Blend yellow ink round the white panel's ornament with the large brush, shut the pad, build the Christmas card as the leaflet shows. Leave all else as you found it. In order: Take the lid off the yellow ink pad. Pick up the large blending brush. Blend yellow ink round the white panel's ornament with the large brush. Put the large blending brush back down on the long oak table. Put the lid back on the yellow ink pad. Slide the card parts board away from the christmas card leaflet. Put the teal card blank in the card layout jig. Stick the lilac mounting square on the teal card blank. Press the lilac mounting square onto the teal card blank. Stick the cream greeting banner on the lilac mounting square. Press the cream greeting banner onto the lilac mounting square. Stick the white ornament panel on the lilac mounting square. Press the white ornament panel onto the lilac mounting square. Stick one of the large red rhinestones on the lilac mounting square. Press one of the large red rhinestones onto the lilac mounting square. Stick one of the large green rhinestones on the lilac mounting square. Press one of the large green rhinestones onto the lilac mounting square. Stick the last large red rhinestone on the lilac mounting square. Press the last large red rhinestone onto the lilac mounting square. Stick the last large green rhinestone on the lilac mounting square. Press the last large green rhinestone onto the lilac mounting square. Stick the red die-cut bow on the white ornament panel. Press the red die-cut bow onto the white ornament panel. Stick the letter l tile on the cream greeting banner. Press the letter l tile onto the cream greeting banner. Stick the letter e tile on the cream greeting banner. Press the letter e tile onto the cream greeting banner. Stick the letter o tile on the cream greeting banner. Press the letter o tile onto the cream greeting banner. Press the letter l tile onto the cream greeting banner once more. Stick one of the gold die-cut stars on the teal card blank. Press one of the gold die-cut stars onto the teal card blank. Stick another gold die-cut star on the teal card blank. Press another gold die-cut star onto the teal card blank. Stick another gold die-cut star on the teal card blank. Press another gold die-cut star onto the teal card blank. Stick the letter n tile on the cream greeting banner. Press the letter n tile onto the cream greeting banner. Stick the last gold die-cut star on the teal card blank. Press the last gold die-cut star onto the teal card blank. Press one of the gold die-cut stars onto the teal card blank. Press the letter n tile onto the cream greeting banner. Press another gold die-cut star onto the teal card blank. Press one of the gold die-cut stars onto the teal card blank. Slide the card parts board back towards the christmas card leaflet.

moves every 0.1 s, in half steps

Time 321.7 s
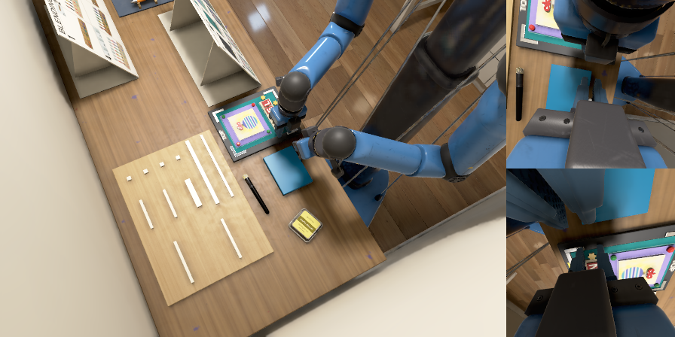C567 R537751380500600500411500454025e580704447 L547738363478588541589500546012e637704337

hold
R500500500500500500489
hold
hold
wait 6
R501498498
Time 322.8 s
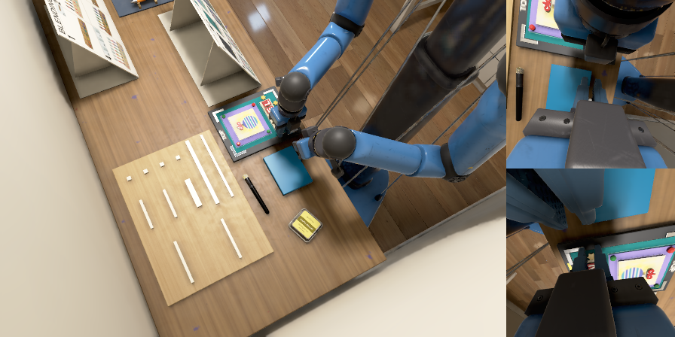C567 R537751380500600500411500454017e580704447 L547738363479588541589500546012e637704337

hold
R501498498
R501500498
hold
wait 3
R500498500
